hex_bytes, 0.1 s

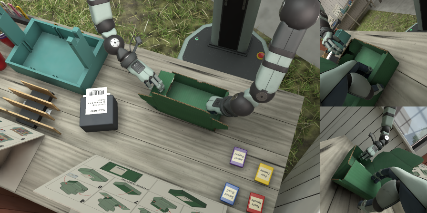R -126 1043 491, 31 90 -29, 65 -43 -63, 56, tips 12 5 105, 20 74 105, 6 74 105, -9 34 55. L 95 1079 396, 12 99 -8, 82 -15 -56, 4, tips 14 -27 104, 22 -45 105, 5 -42 104, -8 -34 53. Base. Camera 1111, -10 93 36, 99 10 0

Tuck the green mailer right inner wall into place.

83285D8317EA8437794E48008008008008008008008008008008008008017FB80B800800800FFF800800800800800800800800800800800800800800800
